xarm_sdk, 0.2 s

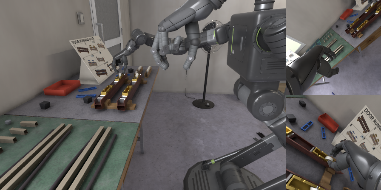R 653 -155 937, 6 0 -100, 100 4 6, 21, tips 15 28 124, 24 65 125, 7 65 126, -10 40 64, -21 39 58. L 351 400 1105, 0 -1 -100, -98 18 0, 33, tips 15 -23 124, 24 -71 125, 6 -71 125, -10 -40 66, -22 -39 60. Base. Camera 364 809 1196, 15 -91 -38, -99 -15 -3
right.set_servo_cartesian([653.3, -155.0, 936.8, 176.4, 0.1, 92.2])
right.set_gripper_position(189)
right.move_thumb(15.0, 28.5, 124.4)
right.move_index(23.8, 64.7, 125.3)
right.move_middle(6.7, 64.9, 125.5)
right.move_ring(-9.8, 40.2, 64.4)
right.move_little(-21.2, 38.8, 58.1)
left.set_servo_cartesian([350.7, 400.2, 1105.1, -179.8, -0.4, -100.1])
left.set_gripper_position(296)
left.move_thumb(15.1, -22.6, 124.2)
left.move_index(24.1, -71.2, 125.4)
left.move_middle(6.2, -70.9, 125.1)
left.move_ring(-10.2, -39.9, 66.0)
left.move_little(-21.7, -38.7, 59.7)
base.move(0.0, 0.0, 0.0)

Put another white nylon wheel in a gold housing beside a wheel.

right.set_servo_cartesian([643.5, -181.2, 951.2, 177.3, 0.1, 91.9])
right.set_gripper_position(211)
right.move_thumb(15.2, 27.6, 124.3)
right.move_index(23.3, 66.6, 125.2)
right.move_middle(6.7, 66.8, 125.5)
right.move_ring(-9.9, 40.2, 64.9)
right.move_little(-20.9, 38.9, 58.4)
left.set_servo_cartesian([350.6, 400.5, 1105.0, -179.6, -0.4, -100.1])
left.set_gripper_position(298)
left.move_thumb(14.9, -22.0, 124.3)
left.move_index(24.1, -71.1, 125.4)
left.move_middle(6.3, -71.6, 125.3)
left.move_ring(-10.3, -39.9, 66.0)
left.move_little(-21.4, -38.6, 59.7)
base.move(0.0, 0.1, 0.0)
